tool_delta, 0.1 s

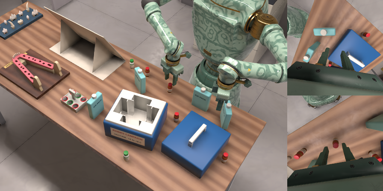R 136 1133 1091, 0 100 0, 64 0 -77, 44. L 323 1032 855, 0 100 0, -29 0 -96, 38. Base. Camera 1215, 0 75 66, 100 0 0

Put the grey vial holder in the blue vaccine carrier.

R499500509500500499500 L500500500
